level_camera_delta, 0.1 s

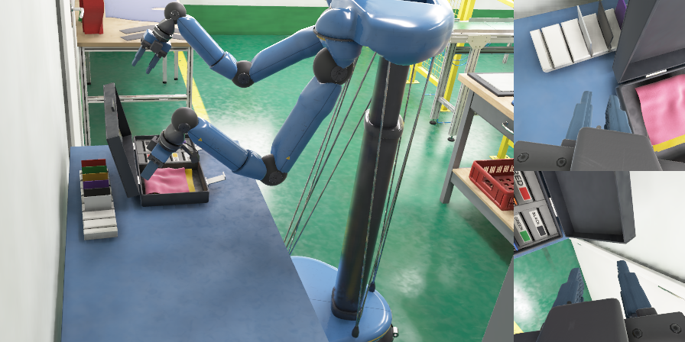R -345 778 2036, -51 86 -9, -84 -51 -16, 44. L -252 937 1573, -48 87 11, 22 -1 98, 20. Base. Camera 1102, 4 50 87, 100 -8 0

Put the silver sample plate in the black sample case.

R471497481500498500500 L484498474499483500500 B500500500
